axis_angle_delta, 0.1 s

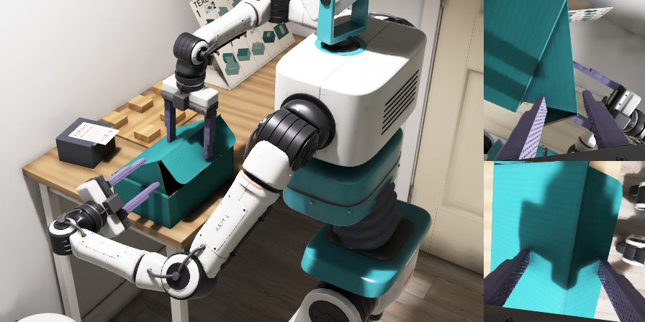R 425 42 159, 6 1 -100, -100 1 -6, 99. L 440 189 152, -1 -100 0, 56 -1 83, 53. Base. Camera -460 1179 1106, 45 -69 -57, -84 -54 0

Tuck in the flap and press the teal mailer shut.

right position: 0.2 0.0 -0.3; rotation: -0.05 -1.00 0.00 2.3; gripper: 9.7
left position: 0.0 0.8 0.1; rotation: -0.22 0.91 -0.35 0.1
base: 0.0 0.0 0.0
